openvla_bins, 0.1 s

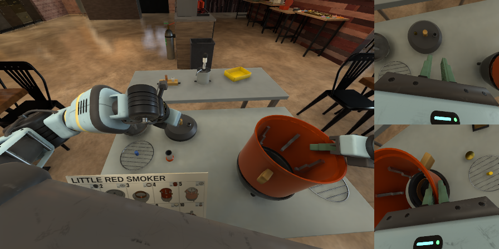R 418 75 399, -8 17 98, 98 16 6, 9. L -51 -18 496, 25 15 96, 90 33 -29, 22. Base. Head 12 49. Camera 627, 0 -66 -75

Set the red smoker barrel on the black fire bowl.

130 130 131 129 128 126 0 128 128 128 128 128 128 52 128 128 128 128 128
